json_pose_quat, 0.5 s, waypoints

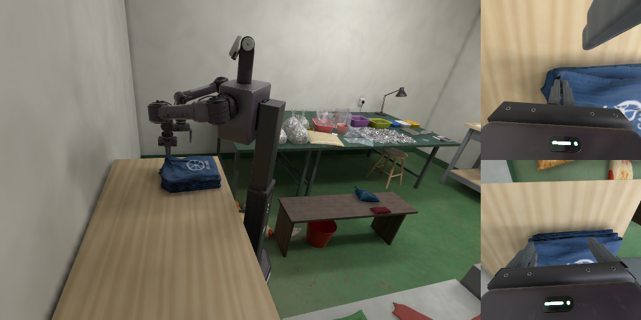R 511 -125 173, -11 13 -99, -75 -67 0, 108. L 529 -7 120, 6 -6 -100, -83 -55 -1, 3. Base. Camera -385 1122 852, 31 -83 -46, -91 -39 9
{"right": {"position": [0.511, -0.125, 0.173], "rotation": [0.035, -0.909, 0.407, 0.079], "gripper": 0.108}, "left": {"position": [0.529, -0.007, 0.120], "rotation": [0.015, 0.880, -0.472, 0.039], "gripper": 0.003}, "base": [0.000, 0.000, 0.000]}

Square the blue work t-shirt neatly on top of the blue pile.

{"left": {"position": [0.534, -0.008, 0.101], "rotation": [0.015, 0.880, -0.473, 0.021], "gripper": 0.005}}
